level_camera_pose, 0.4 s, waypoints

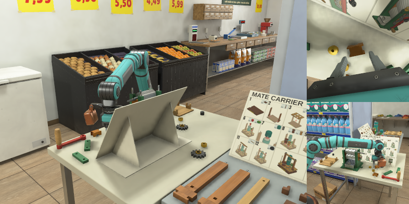R -200 552 1153, 0 100 0, -16 0 -99, 65. Base. Camera 1401, 0 31 95, 100 0 0
R450638538500600500484500401065 B500500500

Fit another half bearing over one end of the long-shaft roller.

R450642538
